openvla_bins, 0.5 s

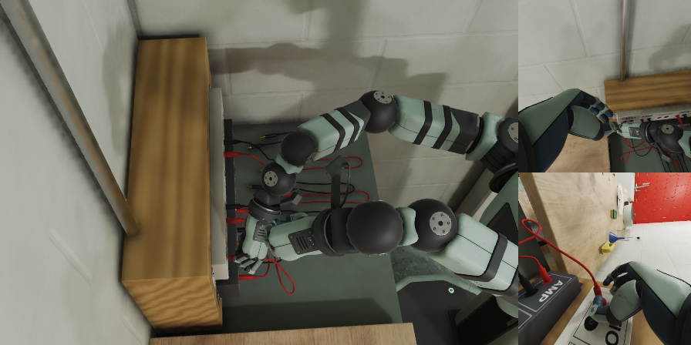R -41 178 1145, -56 46 69, 9 86 -50, 12, tips 14 22 91, 15 57 92, 6 36 61, -8 34 55. L 39 79 849, -8 -13 99, 90 -44 1, 9, tips 13 -29 105, 18 -50 105, 3 -50 105, -10 -51 102. Base. Camera 1363, -1 -50 -87

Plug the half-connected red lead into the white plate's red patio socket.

138 130 134 128 128 128 26 128 130 128 128 127 128 128 128 128 128 128 128 128 128 128 128 128 128 28 128 128 128 128 128 128 128 128 128 128 128 128 128 128 128
